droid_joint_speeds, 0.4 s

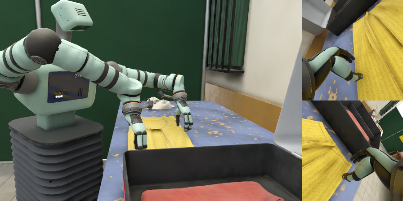R joints 119 28 -105 94 -132 95 -84, 540 -9 65, -3 0 -100, 85 -53 -3, 46, tips 13 10 105, 18 68 106, 3 69 105. L joints 33 78 -18 118 92 -77 44, 493 314 58, -9 1 -100, -93 36 8, 47, tips 12 -10 105, 18 -69 105, 3 -69 106. Torso joints 168. Base. Camera 994 -491 352, -63 75 -19, 76 65 2

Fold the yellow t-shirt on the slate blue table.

[-0.06, -0.09, -0.05, -0.17, -0.01, 0.08, 0.13, 0.43, 0.000, 0.000, 0.000, 0.000, 0.000, 0.000, 0.000, 0.000, 0.000, 0.67, -0.58, -0.41, -0.50, -0.01, -0.22, -0.32, 0.42, 0.000, 0.000, 0.000, 0.000, 0.000, 0.000, 0.000, 0.000, 0.000, 0.000, 0.000, 0.000, 0.000]
